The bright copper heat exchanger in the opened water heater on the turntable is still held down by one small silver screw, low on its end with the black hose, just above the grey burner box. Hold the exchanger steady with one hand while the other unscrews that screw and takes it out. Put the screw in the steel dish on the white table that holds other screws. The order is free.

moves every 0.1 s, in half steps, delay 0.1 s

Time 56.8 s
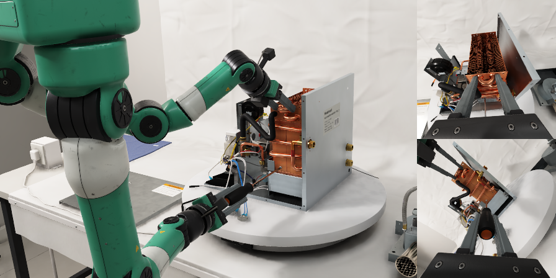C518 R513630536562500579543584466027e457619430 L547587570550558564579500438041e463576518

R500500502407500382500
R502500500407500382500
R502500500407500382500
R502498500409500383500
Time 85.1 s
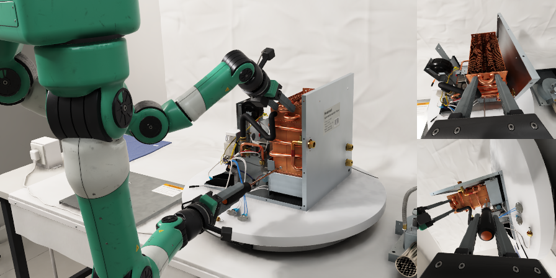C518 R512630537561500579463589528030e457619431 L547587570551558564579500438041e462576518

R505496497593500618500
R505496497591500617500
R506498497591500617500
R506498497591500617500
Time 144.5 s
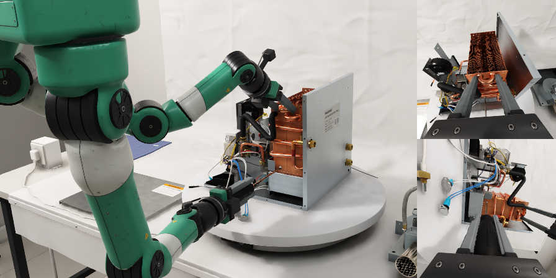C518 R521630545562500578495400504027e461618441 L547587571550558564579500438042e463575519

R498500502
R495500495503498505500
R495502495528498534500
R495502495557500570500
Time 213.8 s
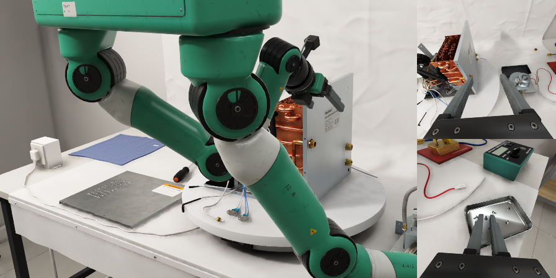C518 R644672433576564489486500401015e541610429 L565576527550558565579500439064e501589490

hold
R500496498500500500503
R500482498
R498462500500500498508
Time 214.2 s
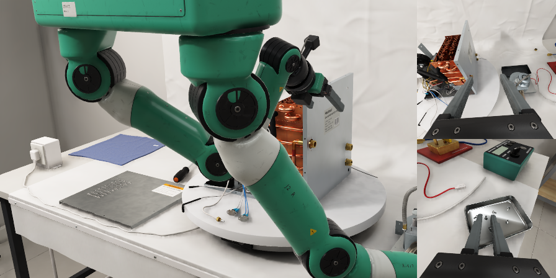C518 R644672433576565489486500401018e541610429 L564576527550558565579500439064e501589490

R490438501501500494500
R477422503499500490508
R467412506498500484500
R459408506496500481508
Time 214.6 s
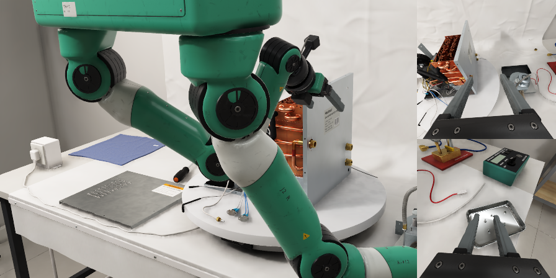C518 R643664433577563489486500401034e536613429 L565576527550558565579500439064e501589490

R457408506497500477500
R457408506497500477505
R461420505497500479500
R467432504496500483500
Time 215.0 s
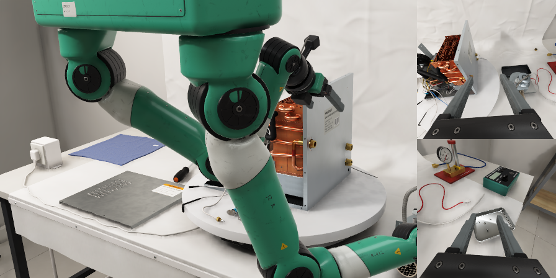C518 R636650434583554488486500401047e525617427 L564576527550558565579500439064e501589490

R479456503
R490478501499500494500
hold
hold
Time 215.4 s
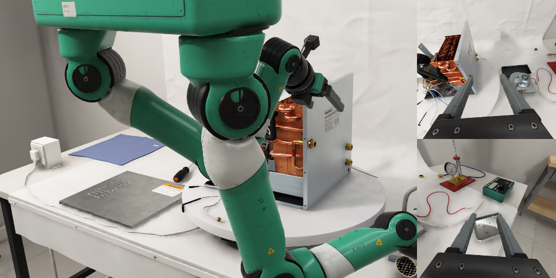C518 R631641435587548488486500401047e519618426 L564576527550558565579500439064e501589490

R500500500
hold
hold
hold
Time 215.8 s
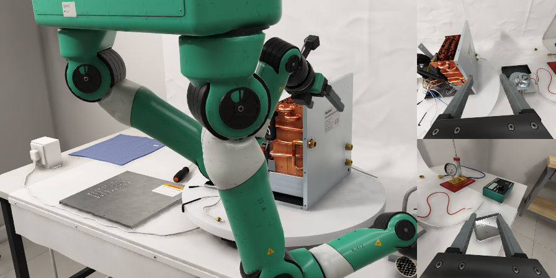C518 R631641435587547488486500401047e519618426 L564576527550558565579500439064e501589490

hold
hold
hold
hold
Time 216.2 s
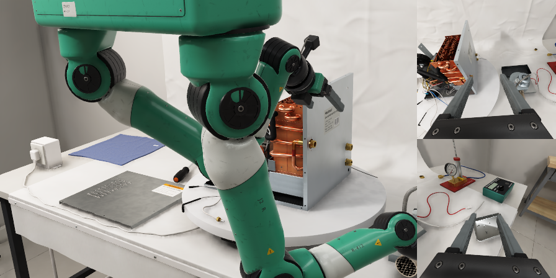C518 R631641435587547488486500401047e519618426 L564576527550558565579500439064e501589490

done
